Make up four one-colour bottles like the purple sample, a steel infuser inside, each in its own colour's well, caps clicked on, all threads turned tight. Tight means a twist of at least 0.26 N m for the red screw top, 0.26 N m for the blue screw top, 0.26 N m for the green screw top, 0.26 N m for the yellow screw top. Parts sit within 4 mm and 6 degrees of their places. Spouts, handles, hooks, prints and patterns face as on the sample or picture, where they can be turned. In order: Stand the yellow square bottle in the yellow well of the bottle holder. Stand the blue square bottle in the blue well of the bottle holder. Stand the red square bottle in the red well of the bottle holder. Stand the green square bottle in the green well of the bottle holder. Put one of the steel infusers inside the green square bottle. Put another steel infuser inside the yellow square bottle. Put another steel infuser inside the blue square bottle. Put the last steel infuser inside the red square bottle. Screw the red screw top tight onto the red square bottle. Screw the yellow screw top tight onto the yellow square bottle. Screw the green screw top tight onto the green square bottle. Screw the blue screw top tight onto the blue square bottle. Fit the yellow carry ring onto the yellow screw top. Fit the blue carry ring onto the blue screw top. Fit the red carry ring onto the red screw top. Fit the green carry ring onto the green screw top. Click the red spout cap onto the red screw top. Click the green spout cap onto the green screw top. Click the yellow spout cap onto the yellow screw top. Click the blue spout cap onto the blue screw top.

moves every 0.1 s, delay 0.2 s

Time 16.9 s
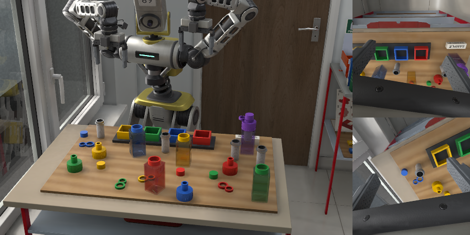C525 R434643685500600500593500463110e390601741 L517630685500600500593500463110e569597731

hold
B500500502
B500500506
B500500513
B500500520
B500500527
B500500533
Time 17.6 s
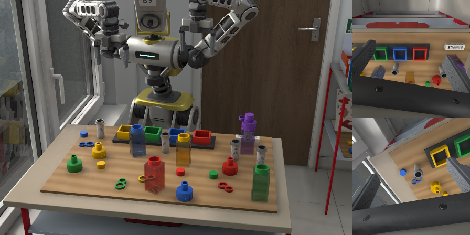C525 R435643684500600500593500464110e391601739 L519630686500600500593500464110e569597732

R501500500 L501500500 B500500539
B500500545
B500500551
B500500556
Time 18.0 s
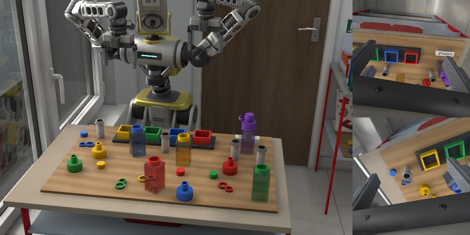C525 R445643681500600500596500474110e395601732 L527630691500600500596500474110e573597742

B500500561
L500500501 B500500565
R501500500 B500500569
B500500573
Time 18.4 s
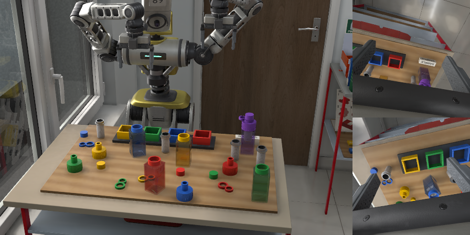C525 R461643677500600500599500490110e404601719 L541630701500600500599500490110e578597759

B500500577
B500500579
B500500581
B500500583
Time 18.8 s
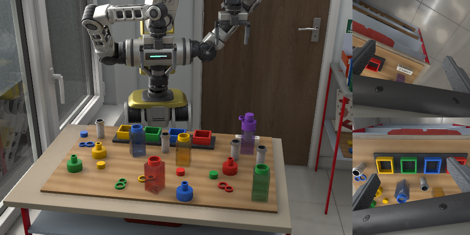C525 R481643676500600500600500509110e418601705 L554630715500600500600500509110e579597782

B500500584
B500500585
B500500585
B500500585
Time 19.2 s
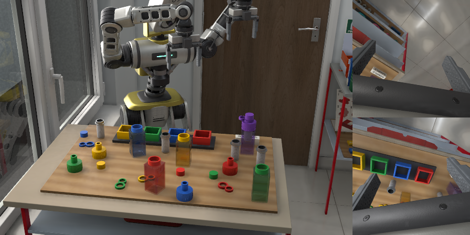C525 R508643682500600500593500536110e438601693 L568630739500600500593500536110e575597808

B500500583
B500500582
B500500580
B500500577
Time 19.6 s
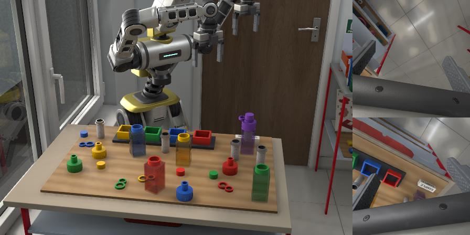C525 R529643692500600500583500556110e461601686 L574630761500600500583500556110e564597832

B500500574
L500500500 B500500571
B500500567
B500500563
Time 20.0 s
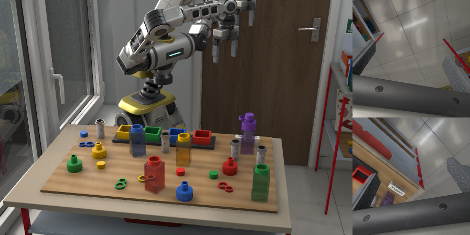C525 R549643709500600500565500576110e482601686 L575630788500600500565500576110e548597851

B500500558
B500500553
R500500499 B500500547
B500500541
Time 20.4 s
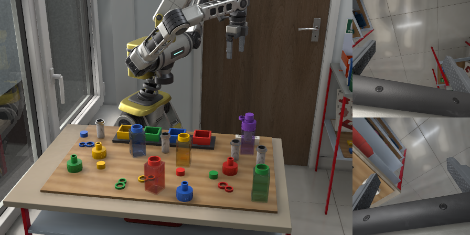C525 R560643723500600500551500586110e500601689 L572630805500600500551500586110e533597864

B500500535
L500500499 B500500529
B500500523
B500500516
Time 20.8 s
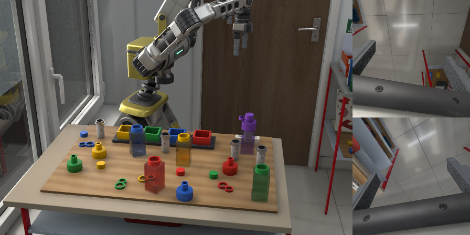C525 R567643736500600500538500593110e511601692 L566630819500600500538500593110e521597871

R499500499 L501500499 B500500510
B501500504
B507500500
L500500500 B517500499
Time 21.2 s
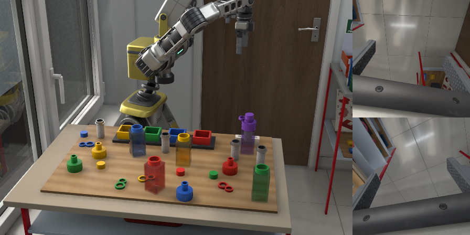C525 R569643741500600500533500595110e515601694 L564630824500600500533500595110e516597873

B528500500
B538500500
B547500500
B554500500
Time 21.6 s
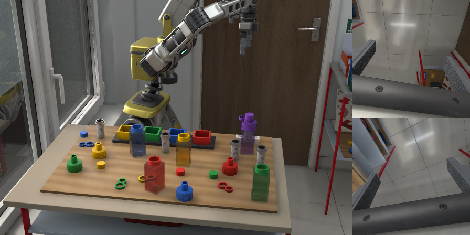C525 R575643739500600500533500595110e521601692 L570630822500600500533500595110e522597871

B560500500
B564500500
B566500500
B567500500
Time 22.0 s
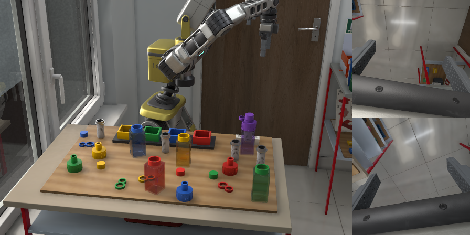C525 R596643731500600500533500595110e542601685 L592630814500600500533500595110e544597863

B566500499
B563500499
B559500500
B553500500
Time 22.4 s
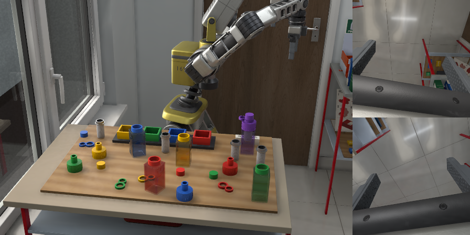C525 R624643721500600500533500595110e570601675 L619630804500600500533500594110e571597854

B545500500
B536500500
B527500500
B516500500
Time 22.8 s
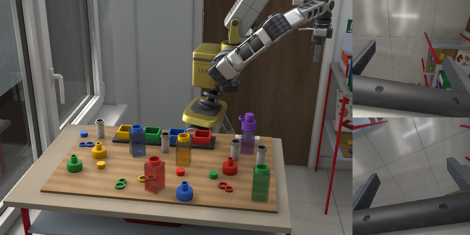C525 R646643714500600500533500594110e592601667 L642630797500600500533500594110e594597846

B506500499
B500500493
B499500482
B500500470
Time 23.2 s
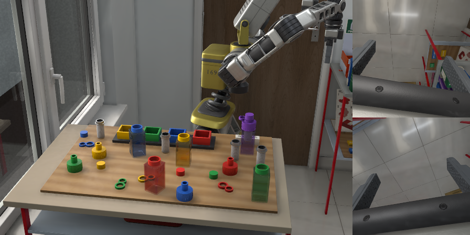C525 R654643711500600500533500594110e599601665 L649630794500600500533500594110e601597843

B501500458
R500500499 L500500499 B500500448
L500500499 B500500440
R499500499 B500500433
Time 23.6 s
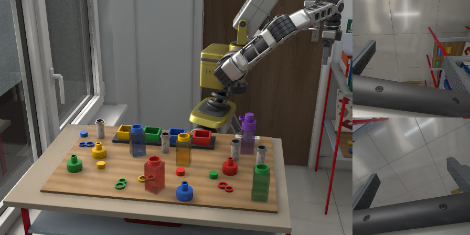C525 R651643705500600500539500592110e592601662 L652630788500600500539500592110e609597840

R500500499 B501500427
B500500424
B500500423
B500500423
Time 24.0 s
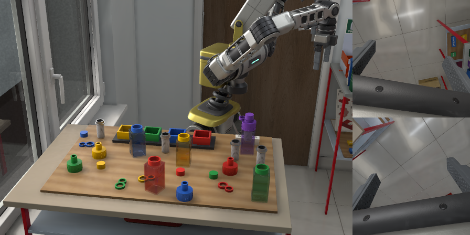C525 R639643686500600500558500582110e574601657 L658630767500600500558500582110e626597828

B500500425
L500500499 B500500430
B500500437
B500500445
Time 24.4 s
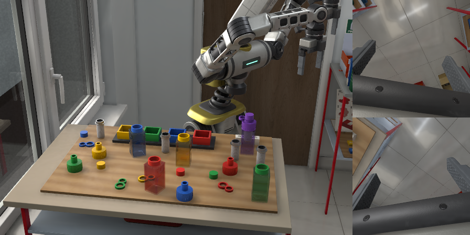C525 R623643669500600500575500566110e553601656 L660630744500600500575500566110e643597810

L501500501 B500500455
B500500465
B500500477
R501500501 L500500501 B500500489
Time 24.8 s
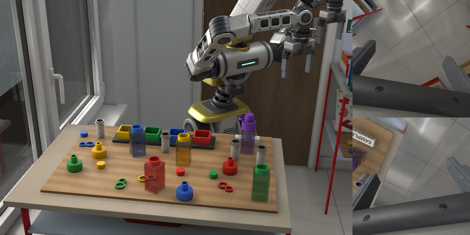C525 R609643659500600500585500552110e538601658 L658630726500600500585500552110e652597795

hold
hold
hold
L500500500
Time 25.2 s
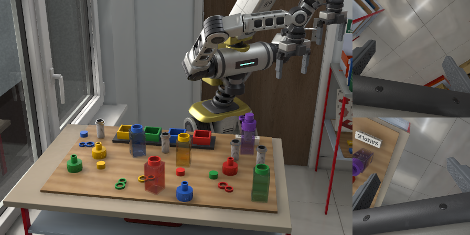C525 R605643658500600500587500549110e534601659 L657630722500600500587500548110e654597791

hold
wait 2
L500498500
R500501500e499496498 L500495500e500495500
Re499493497 L500491500e500490500
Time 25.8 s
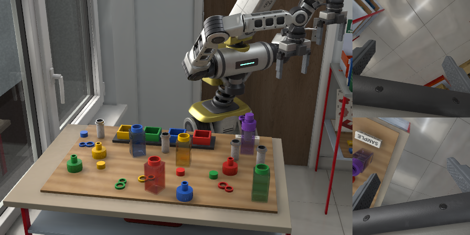C525 R605643658500600500587500549110e534601659 L657630723500600500587500549110e654597791

Re498491496 L500489500e500488500
Re498490496 L500487500e500486500
Re498488495 L500484500e500484500
Re498487494 L500482500e500482500
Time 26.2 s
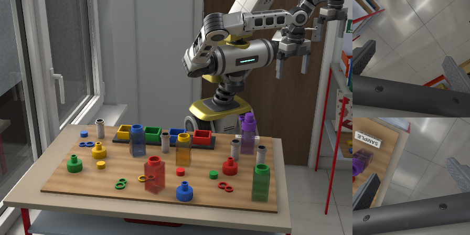C525 R605643658500600500587500549110e534598658 L657626723500600500587500549110e654593791

Re499486494 L500481500e500480500
Re499485495 L500480500e500479500
Re499485495 L500479500e500479500
Re500485495 L500479500e500480500
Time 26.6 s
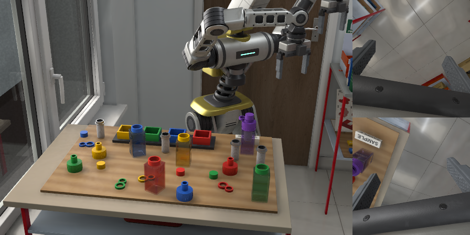C525 R605643658500600500587500549110e533593656 L657617723500600500587500549110e654586791

Re500486495 L500480500e500480500
Re500486495 L500481500e501480500
Re501486495 L500482500e501481500
Re501488496 L500484500e500483500
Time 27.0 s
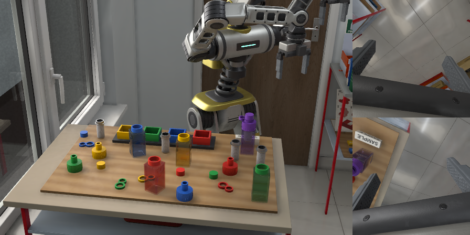C525 R605643658500600500587500549110e533586654 L657609723500600500587500549110e654577791

R500500500e501490497 L500487500e500486500
R500499500e501492498 L500489500e500489500
Re500495499 L500492500e500493500
L500495500e500496500
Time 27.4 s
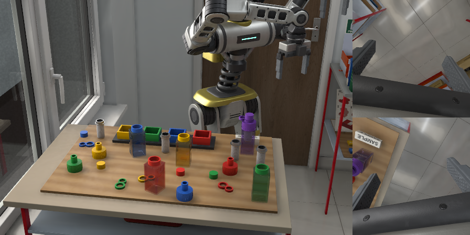C525 R605643658500600500587500549110e533581652 L657602723500600500587500549110e654569791

hold
hold
hold
R488502494500502500460
R475505488500505500460
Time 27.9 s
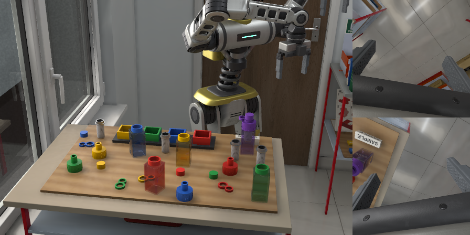C525 R605643658500600500587500549110e534579652 L657600723500600500587500549110e654567791

R462509482500507500468
R455511478500508500500e457504494
R452511476500508500500e454505496
R452511477500509500500e454508498
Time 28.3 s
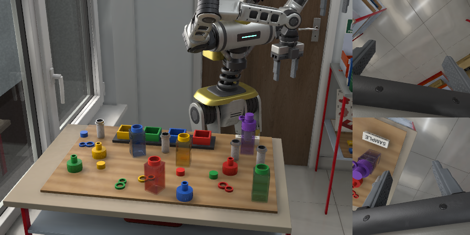C525 R596646653500600500590500543066e524581649 L657600723500600500587500549110e654567791

R452512477500509501500e455511500
R452512476500509501500e456514502
R452511476500509500500e456517504
R452511477500508500500e457523505
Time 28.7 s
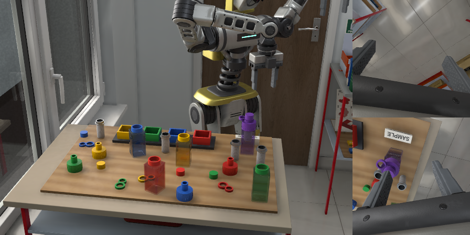C525 R578650644501600500595499532066e504584648 L657600723500600500587500549110e654567791

R452512477500508501500e458527506
R452512477500509501500e461531507
R452512476500509501500e463531510
R452512476500509501500
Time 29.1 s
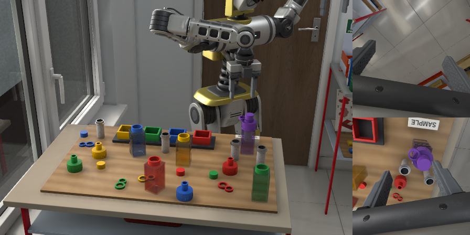C525 R554656632501600500598499518066e485594649 L657600723500600500587500549110e654567791

R452512477500509501500
R453512477500509500500
R453511476499509500500
R452512476499508501500
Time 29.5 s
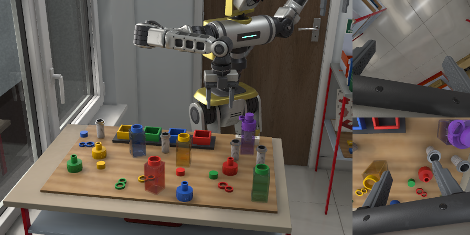C525 R534661621500600500600500505066e470606654 L657600723500600500587500549110e654567791

R454514477500508501500
R457516479500508500500
R471520486500506500500
R485521493
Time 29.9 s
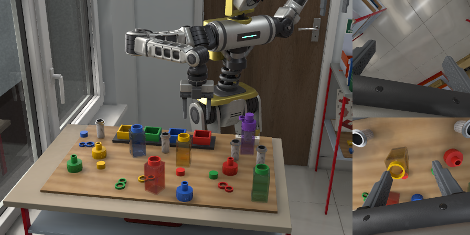C525 R513667610500600500600500492066e462614660 L657600723500600500587500549110e654567791

R496514497
hold
R500500500
hold
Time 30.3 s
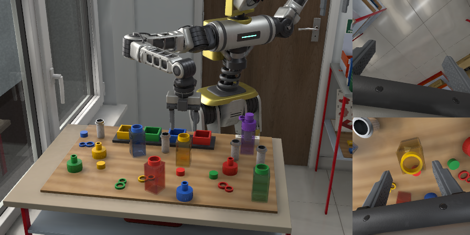C525 R505674606500600501599500487066e460618662 L657600723500600500587500549110e654567791

R500501500
R501510500
R501521501
R500529500
R500532500
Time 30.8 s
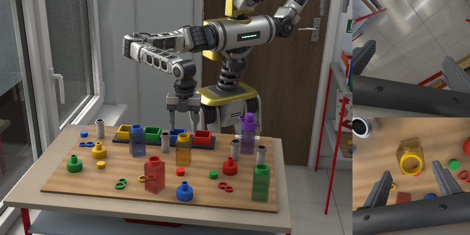C525 R505675606500600500599500487066e460618662 L657600723500600500587500549110e654567791

R500529500
R500522500
R500511500
hold
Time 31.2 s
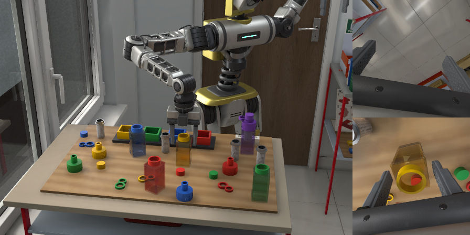C525 R505688606500600500599500487066e461619661 L657600723500600500587500549110e654567791

R500500500
R500500500500500500480
hold
hold
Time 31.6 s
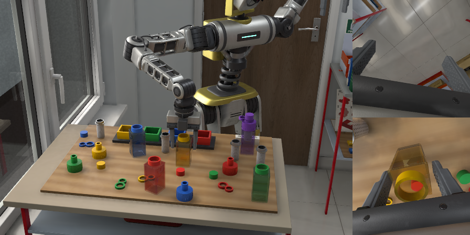C525 R505692606500600500599500487066e461620660 L657600723500600500587500549110e654567791

hold
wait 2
R500487500
R500473500
R500459500
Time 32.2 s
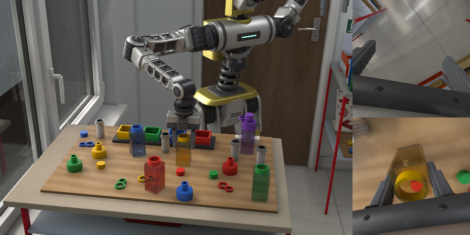C525 R505692606500600500599500487050e461620660 L657600723500600500587500549110e654567791

R498452503
R492451508
R484455515
R474466524500501500500
